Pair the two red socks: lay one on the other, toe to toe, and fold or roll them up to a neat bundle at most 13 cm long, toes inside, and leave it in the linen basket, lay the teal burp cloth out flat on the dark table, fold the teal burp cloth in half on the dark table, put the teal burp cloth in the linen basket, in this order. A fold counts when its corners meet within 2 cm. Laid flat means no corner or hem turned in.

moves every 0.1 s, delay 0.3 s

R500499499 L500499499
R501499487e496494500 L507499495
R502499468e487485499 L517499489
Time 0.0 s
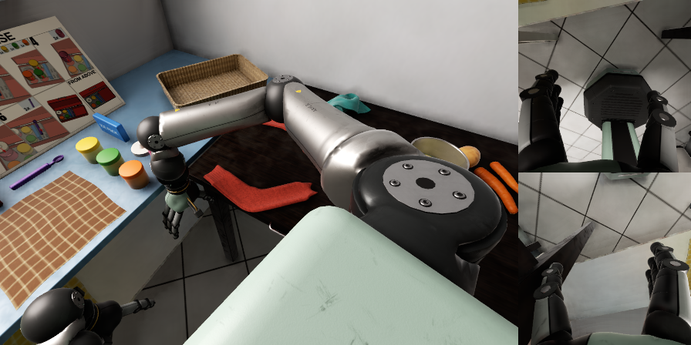C551 R449657337500600500430500429126t500425645i523574647m500574647r477574647e515569358 L416667265500600500570500572126t500576645i523426647m500426647r477426647e444638185 E454550

R502496455e479478497 L524500485
R503491453e475472495 L525500485
R502480462e476464494 L520499488
R502466475e484453495 L513499491e502498493
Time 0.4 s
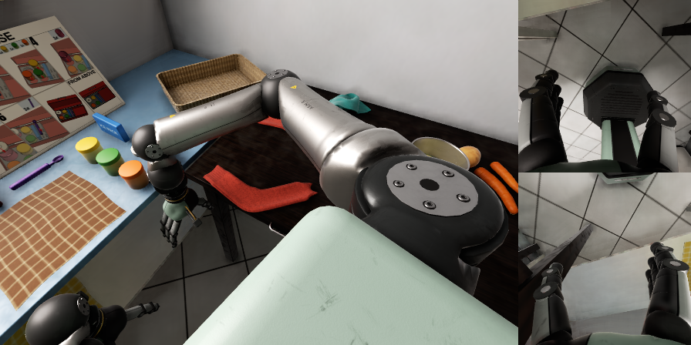C551 R449657329500600500430500429126t500425645i523574647m500574647r477574647e512566358 L421667262499600500570500572126t500576645i523426647m500426647r477426647e445637182 E454550

R502469488e492460496 L508500495
R502486496
R500497499
hold
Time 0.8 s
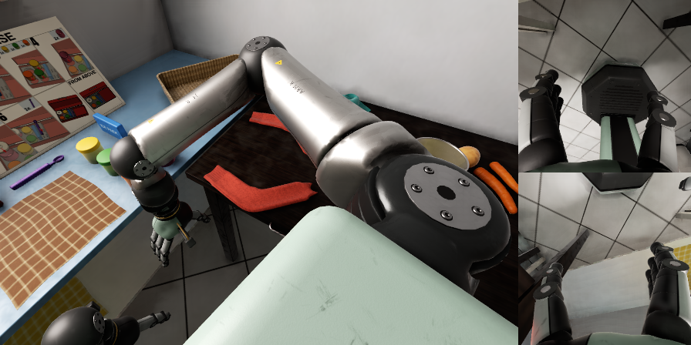C551 R450646315500600501430500429126t500425645i523574647m500574647r477574647e503550356 L428667258500600500570500572126t500576645i523426647m500426647r477426647e446637175 E454550

hold
hold
hold
R501498499
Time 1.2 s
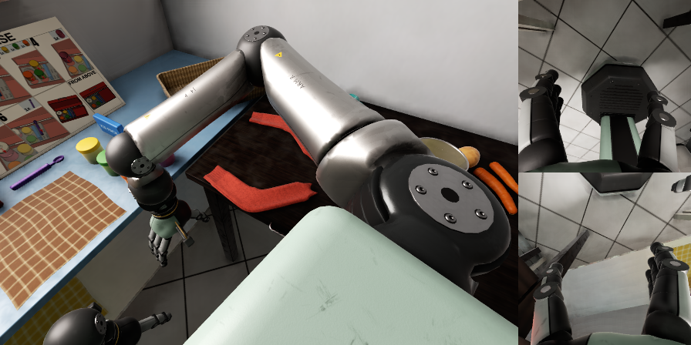C551 R450645314500600500430500429126t500425645i523574647m500574647r477574647e503546356 L429668258500600500570500572126t500576645i523426647m500426647r477426647e447637174 E454550

L501499499
hold
L500499499
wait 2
R501497499 L501497500
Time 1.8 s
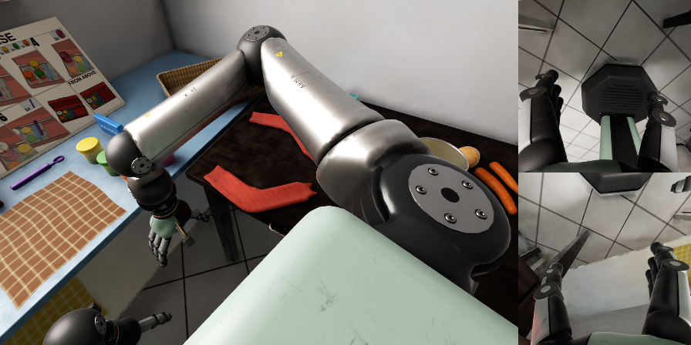C551 R450645314500600500430500429126t500425645i523574647m500574647r477574647e503546356 L429667257500600500570500572126t500576645i523426647m500426647r477426647e447636174 E454550

R501493499e499493500 L501493500e499495501
R500488500e499488500 L500488499e500489501
R500484500e499485500 L500484499e501484501
R501480499e500482500 L501481500e500481501
R501477499e500478500 L501477500e499479501
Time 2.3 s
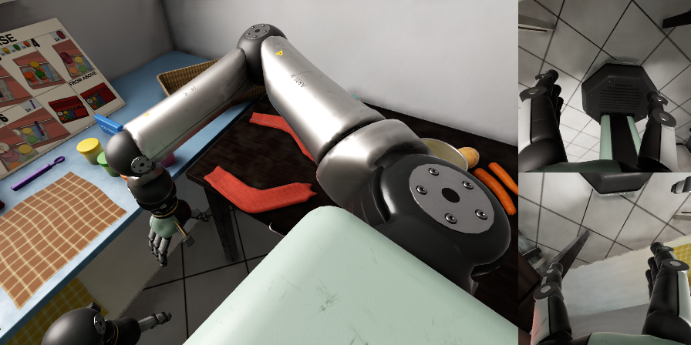C551 R450644314500600500430500429126t500425645i523574647m500574647r477574647e503546356 L429667257500600500570500572126t500576645i523426647m500426647r477426647e446637174 E454550

R500473500e500476500 L500473499e499479502
R500475500e500478500 L500475499e499480502
R500477499e500479500 L500477500e499480502
R501479499e499480500 L501479500e500480501
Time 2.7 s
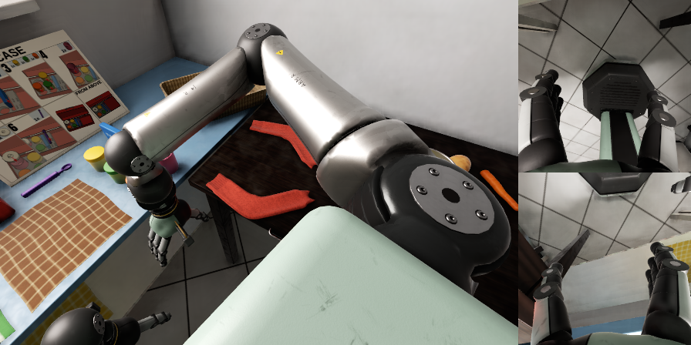C551 R450644314500600500430500429126t500425645i523574647m500574647r477574647e503546356 L429666257500600500570500572126t500576645i523426647m500426647r477426647e446638174 E454550

R500479499e499480500 L501479500e500480501
R500480500e499480500 L501480500e501480501
R501480500e500480500 L500480499e501480501
R501478499e500479500 L500478499e500479501
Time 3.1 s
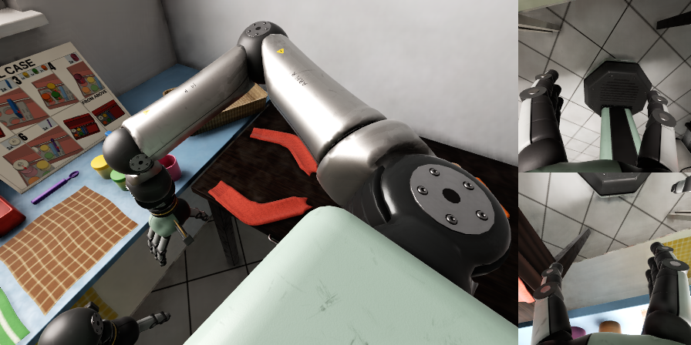C551 R450643314500600500430500429126t500425645i523574647m500574647r477574647e503546356 L429665257500600500570500572126t500576645i523426647m500426647r477426647e446638174 E454550

R501478499e500480500 L500479499e500479501
R500478499e499480500 L501478500e500479501
R500480500e499481500 L501480500e500480501
R500478500e500479500 L500478500e500480501
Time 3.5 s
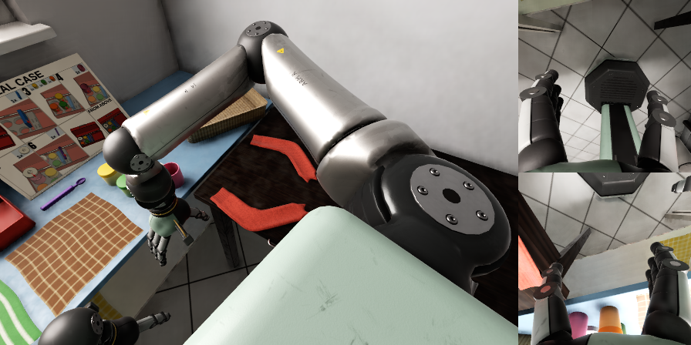C551 R450643314500600500430500429126t500425645i523574647m500574647r477574647e503546356 L429665257500600500570500572126t500576645i523426647m500426647r477426647e446638174 E454550

R501479499e500480500 L500479499e500480501
R501479499e500480500 L501479499e500480501
R501480499e499481500 L501480499e501480501
R501479499e499480500 L501479500e501479501
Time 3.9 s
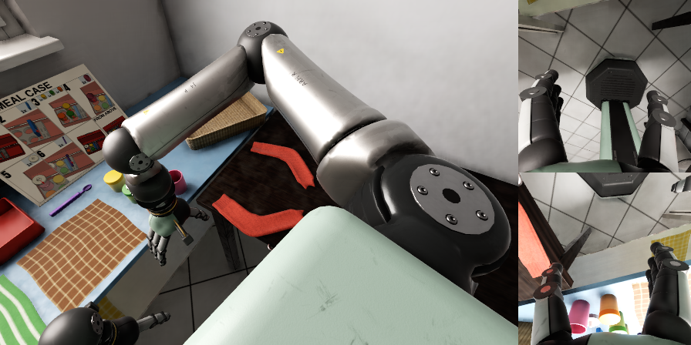C551 R450642314500600500430500429126t500425645i523574647m500574647r477574647e503546356 L429665257500600500570500572126t500576645i523426647m500426647r477426647e446638174 E454550

R501478499e499479500 L501478500e500479501
R500478500e499479500 L500479499e500479501
R500478500e500479500 L500479499e500480501
R501480499e499480500 L500480499e500480501
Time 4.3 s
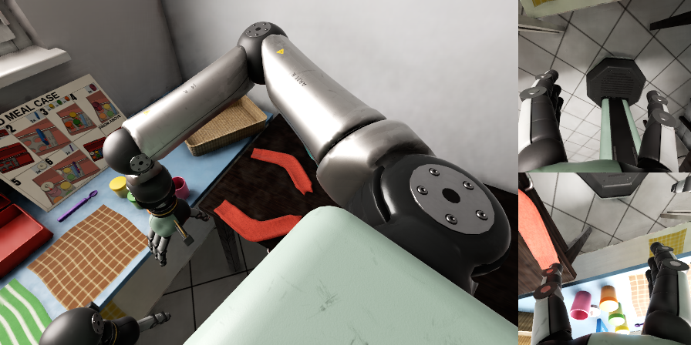C551 R450643314500600500430500429126t500425645i523574647m500574647r477574647e503546356 L429665258500600500570500572126t500576645i523426647m500426647r477426647e446638174 E454550

R501479499e500480500 L501479500e500480501
R501479499e499481500 L501479499e500480501
R500479499e500480500 L501478500e500479501
R501480499e499480500 L500480499e501479501
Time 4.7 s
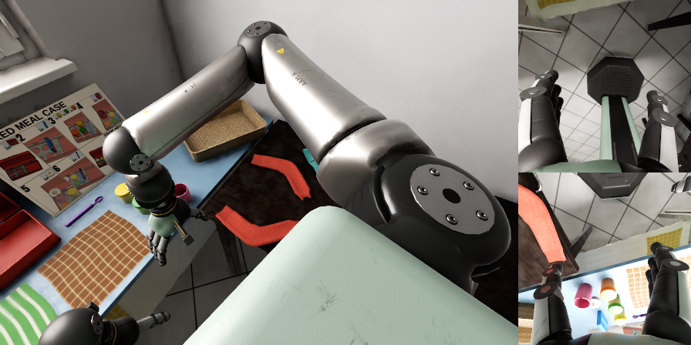C551 R450643314500600500430500429126t500425645i523574647m500574647r477574647e503545356 L429665257500600500570500572126t500576645i523426647m500426647r477426647e446638174 E454550

R501483499e499482500 L500484499e502480500
R500487500e499486500 L501487499e502483500
R500491500e499491500 L501491500e501489500
L501496499
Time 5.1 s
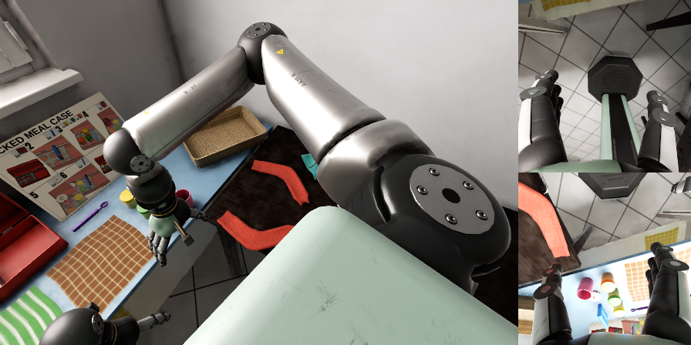C551 R450643314500600500430500429126t500425645i523574647m500574647r477574647e503546356 L429666257500600500570500572126t500576645i523426647m500426647r477426647e446638174 E454550

R501498499
hold
R501498499
hold
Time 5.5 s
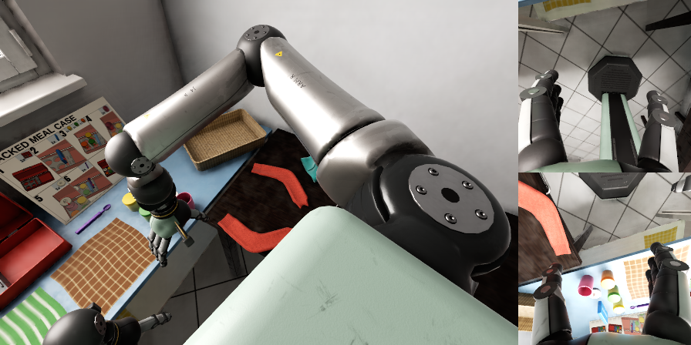C551 R450645314500600500430500429126t500425645i523574647m500574647r477574647e503546356 L429667257500600500570500572126t500576645i523426647m500426647r477426647e447636174 E454550

hold
L500499501500501501500
L498498504501503502500
L495496508503506504500
L491495513504510507500
L489493518505514509500
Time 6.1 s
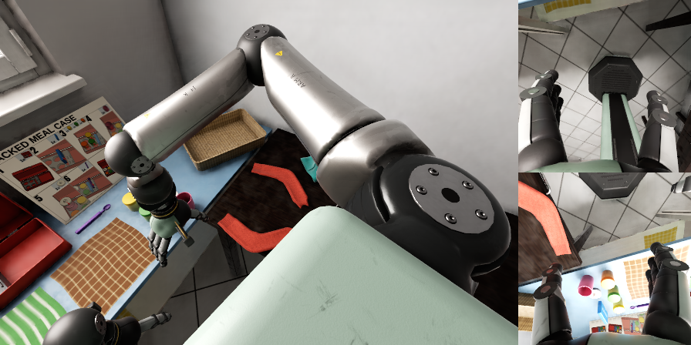C551 R450644314500600500430500429126t500425645i523574647m500574647r477574647e503546356 L428667258499600501571501571126t500576645i523426647m500426647r477426647e446636174 E454550

L487491522505518511500
L485489526506521514500e473495507
L484487531507525516500e468493507
L486485534507528518500
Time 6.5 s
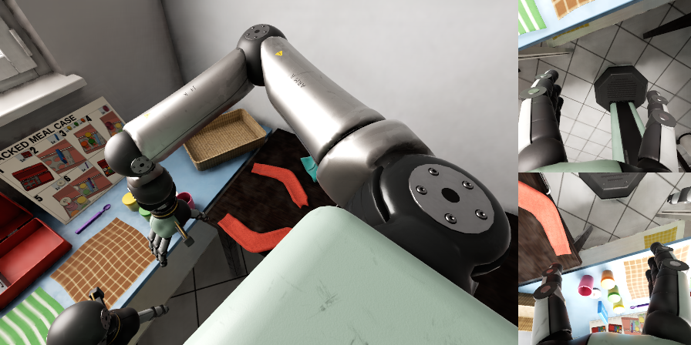C551 R450644314500600500430500429126t500425645i523574647m500574647r477574647e503546356 L424665265488599508581505558126t500576645i523426647m500426647r477426647e442636175 E454550

L488482537507531520500
L491482537506534521500
L495483536504537522500
L499484534503540523500
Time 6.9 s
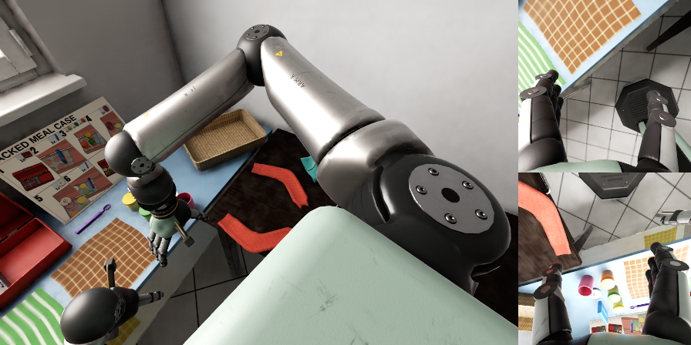C551 R450644314500600500430500429126t500425645i523574647m500574647r477574647e503546356 L417659279470592525594525524126t500576645i523426647m500426647r477426647e428633179 E454550

L503487530501541523500
L506491525499542524500
L506497519497542524500
L506503512495542523500e465469501
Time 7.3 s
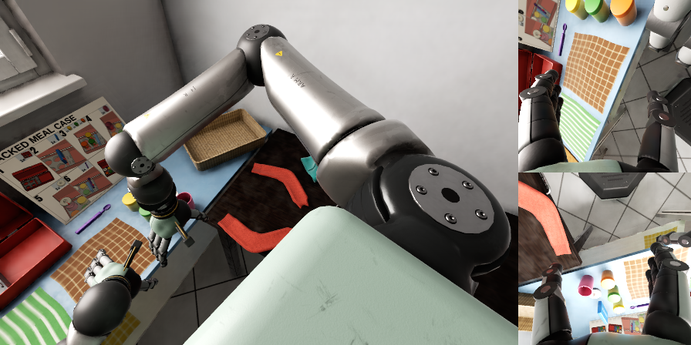C551 R450644314500600500430500429126t500425645i523574647m500574647r477574647e503546355 L415652295462578549579555474126t500576645i523426647m500426647r477426647e412626182 E454550

L505508504493541521500e469468499
L501510495491540520500e470464499
L497510488489537519500e472463499
L493506483488536519500e474461499
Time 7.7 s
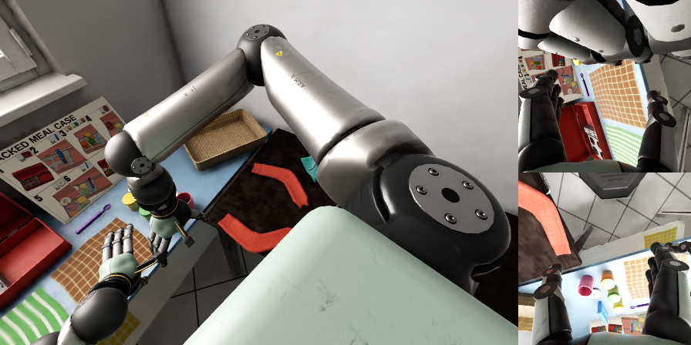C551 R450644314500600500430500429126t500425645i523574647m500574647r477574647e503546355 L417651303472569566525572435126t500576645i523426647m500426647r477426647e394612185 E454550

L489500479487534519500e477461499
L486496475487532519500e480461499
L484494471486531519500e482461497
L482494469486528517500e486463496
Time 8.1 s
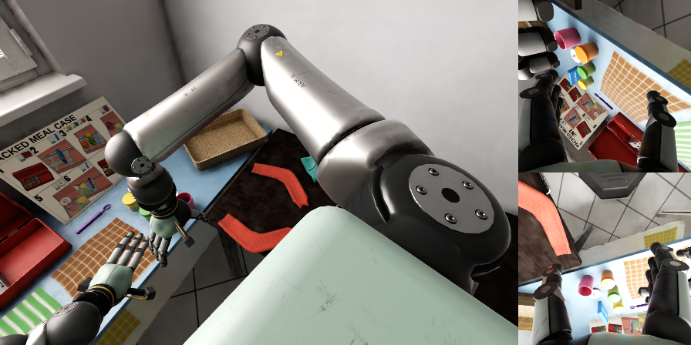C551 R450644314500600500430500429126t500425645i523574647m500574647r477574647e503546355 L415654298487574566465559427126t500576645i523426647m500426647r477426647e382596184 E454550

L479493466485526516500e488464495
L478492464485524515500e491466494
L477491462485522513500e494469492
L479491463485519511500e494471492
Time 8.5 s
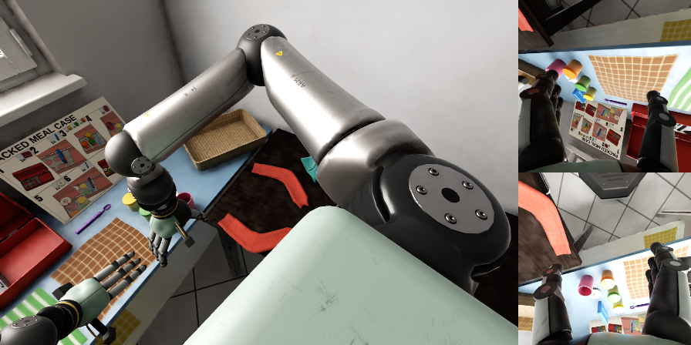C551 R450644314500600500430500429126t500425645i523574647m500574647r477574647e503546356 L408653285493584554423530444126t500576645i523426647m500426647r477426647e375580182 E454550

L480490464486516509500e497474493
L480489465486514508500e498478493
L482489466487513507500e499480492
L486489470489511505500e500481493
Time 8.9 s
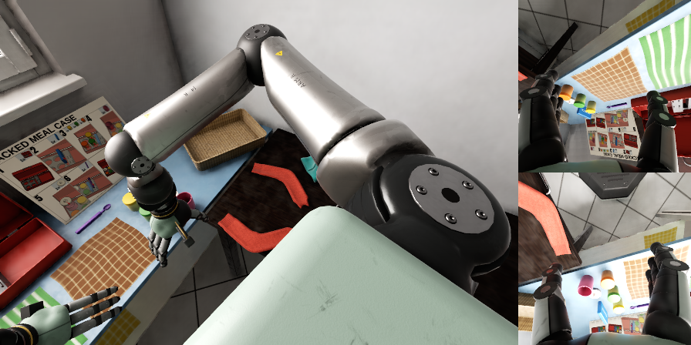C551 R450644314501600500430500429126t500425645i523574647m500574647r477574647e503546356 L398649268491592538405504468126t500576645i523426647m500426647r477426647e372566177 E454550

L488490473490508504500e500485494
L490491476491507504500e501489497
L493493482493506503500e500491498
L495494486494504502500
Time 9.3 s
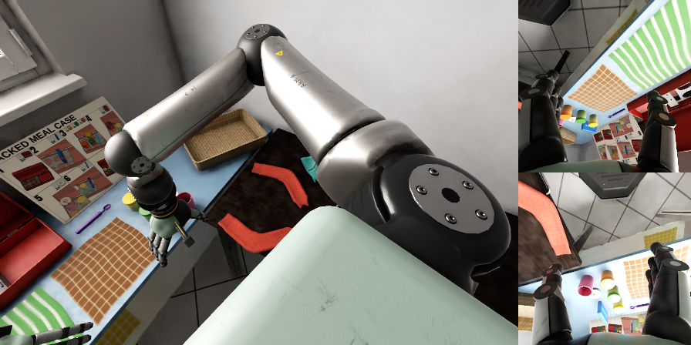C551 R450644314501600500430500429126t500425645i523574647m500574647r477574647e503546356 L390645254488596523401491487126t500576645i523426647m500426647r477426647e372557172 E454550

L497495490496502501500
L499497494498501500500
hold
hold
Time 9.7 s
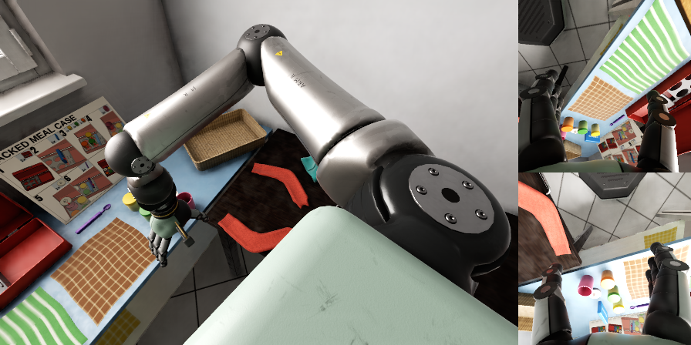C551 R450644314501600500430500429126t500425645i523574647m500574647r477574647e503546356 L386643246486598515401486495126t500576645i523426647m500426647r477426647e372553170 E454550

hold
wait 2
L502498500
hold
L502499501
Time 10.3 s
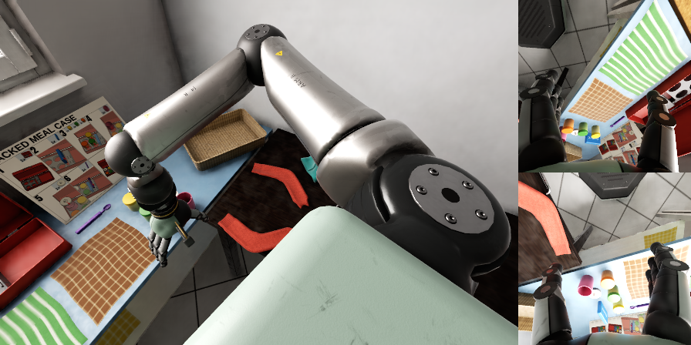C551 R450644314500600500430500429126t500425645i523574647m500574647r477574647e503546356 L386642245486598514401487496126t500576645i523426647m500426647r477426647e372552169 E454550

hold
hold
hold
B501501496
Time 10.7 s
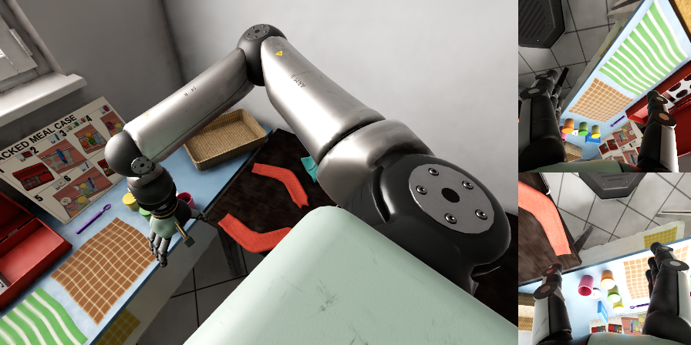C551 R450644314500600500430500429126t500425645i523574647m500574647r477574647e503546356 L386642245486598514401487496126t500576645i523426647m500426647r477426647e372552170 E454550

B503502489
B505503480
B507504472
B509505464
B510506457
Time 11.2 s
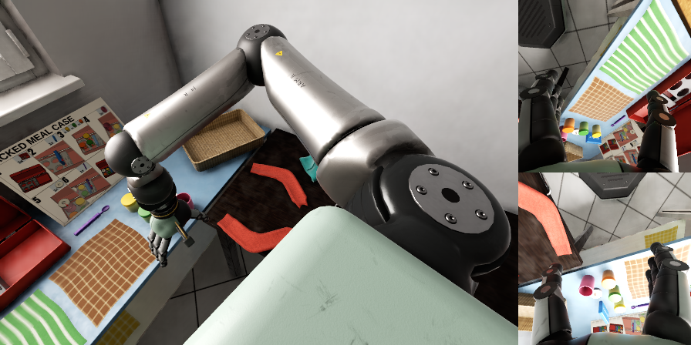C551 R450644314500600500430500429126t500425645i523574647m500574647r477574647e503546356 L386642246486598514401487496126t500576645i523426647m500426647r477426647e372552170 E454550

B512507450
B514508443
B516508438
L501499500 B517509433
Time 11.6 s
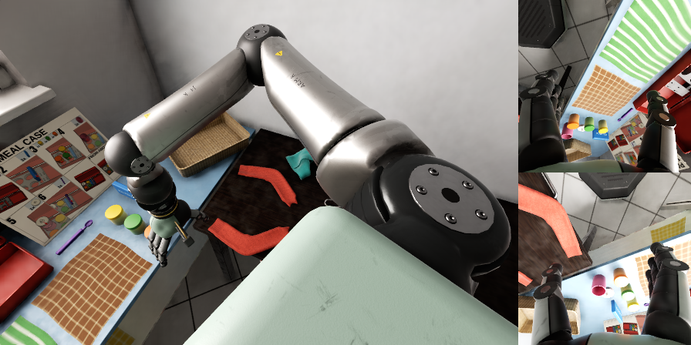C551 R450644314501600500430500429126t500425645i523574647m500574647r477574647e503546356 L386642246486598514401487496126t500576645i523426647m500426647r477426647e372552170 E454550

B518510429
B519510424
B519510423
B520511420
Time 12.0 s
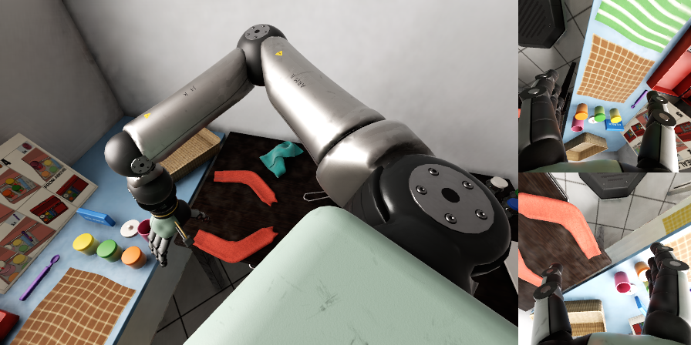C551 R450644314501600500430500429126t500425645i523574647m500574647r477574647e503546356 L386642245486598514401487496126t500576645i523426647m500426647r477426647e372552170 E454550

B521511417
B521511417
B520511419
B520511420
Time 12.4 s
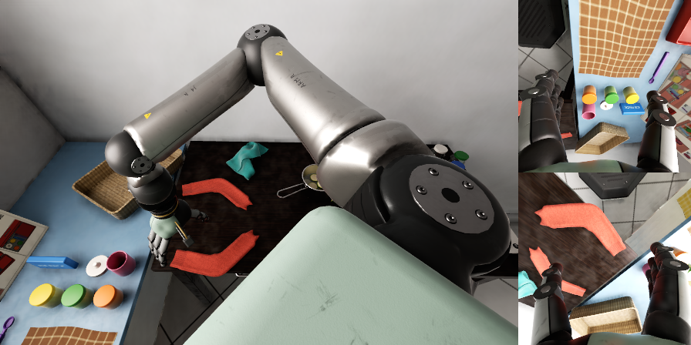C551 R450644314500600500430500429126t500425645i523574647m500574647r477574647e503546356 L386642245486598514401487496126t500576645i523426647m500426647r477426647e372552170 E454550

B520510423
B519510424
B517509430
B517509433
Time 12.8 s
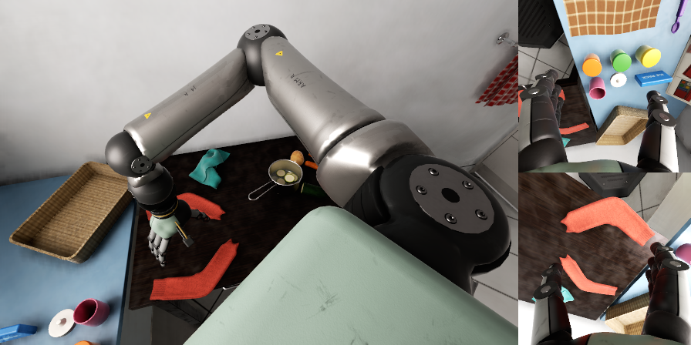C551 R450644314501600500430500429126t500425645i523574647m500574647r477574647e504546356 L386642245486598514401487496126t500576645i523426647m500426647r477426647e373552170 E454550

B516509439
B514508442
B512507449
B510506458
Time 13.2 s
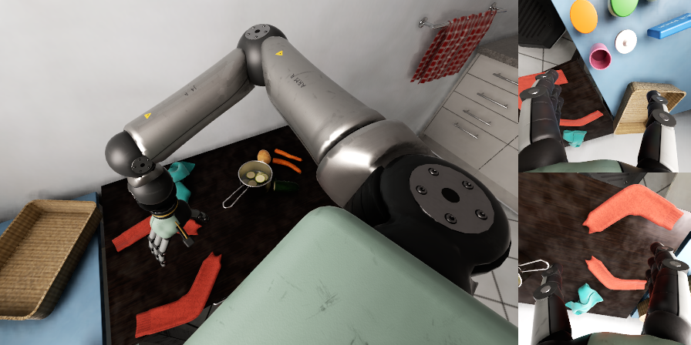C551 R450644314500600500430500429126t500425645i523574647m500574647r477574647e504546355 L386642245486598514401487496126t500576645i523426647m500426647r477426647e372552169 E454550

B509505464
B507504472
B505503481
B503502489
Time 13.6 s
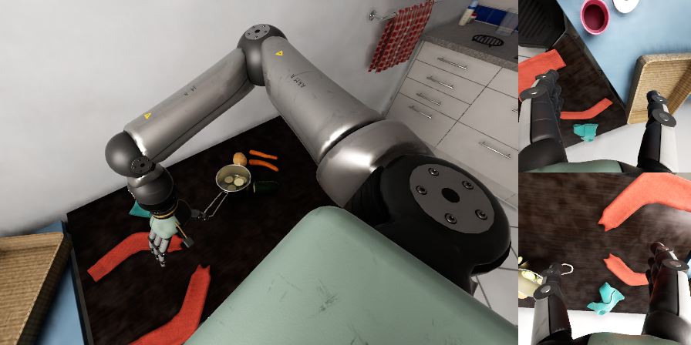C551 R450644314500600500430500429126t500425645i523574647m500574647r477574647e504545355 L386642245486598514401487496126t500576645i523426647m500426647r477426647e373552169 E454550

hold
hold
hold
hold
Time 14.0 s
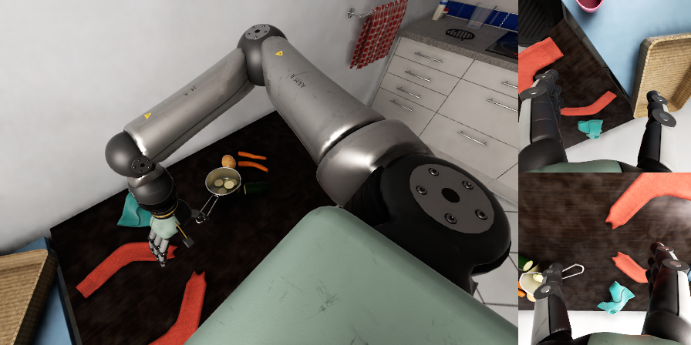C551 R450644314500600500430500429126t500425645i523574647m500574647r477574647e504545355 L386642245486598514401487496126t500576645i523426647m500426647r477426647e372552169 E454550

hold
E504501
E523503
E554508
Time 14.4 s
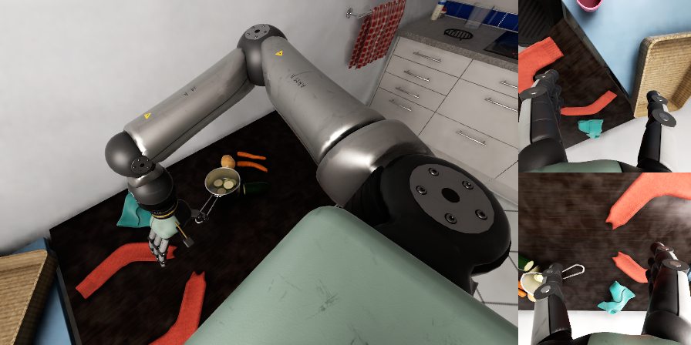C551 R450644314500600500430500429126t500425645i523574647m500574647r477574647e503546356 L386642245486598514401487496126t500576645i523426647m500426647r477426647e372552170 E454550

E588513
E614517
E624519
E618518
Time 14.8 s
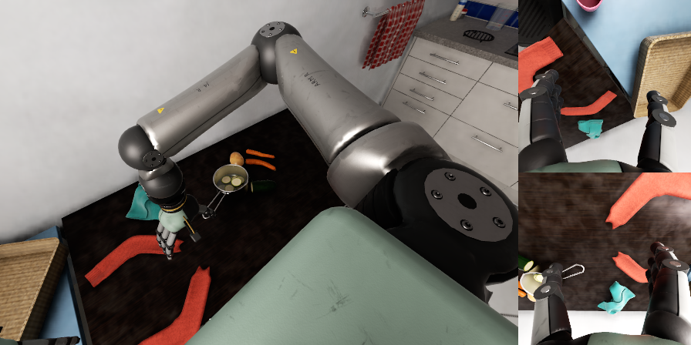C551 R457644318501600500424500435126t500425645i523574647m500574647r477574647e514545355 L388642255487598515401487504126t500576645i523426647m500426647r477426647e367552181 E459551

E595515
E560509
hold
hold
